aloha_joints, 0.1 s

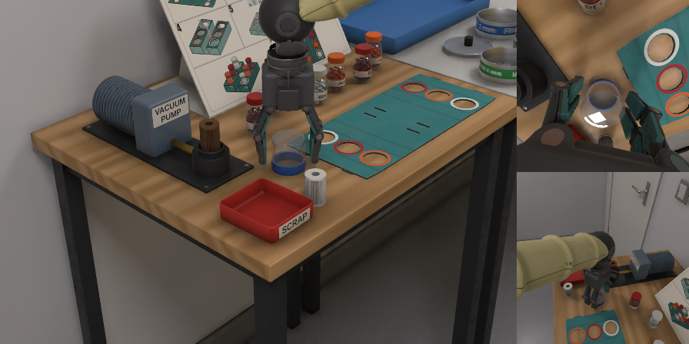R joints 115 18 48 82 -58 -64 -90, 857 -52 35, 0 0 -100, -67 -74 0, 72. Torso joints 582. Camera -9 778 697, 65 -57 -51, -67 -74 -3
[2.011, 0.307, 0.840, 1.425, -1.011, -1.111, -1.577, 0.65, 0.582]

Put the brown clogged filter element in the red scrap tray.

[2.017, 0.308, 0.841, 1.425, -1.006, -1.117, -1.579, 0.65, 0.583]
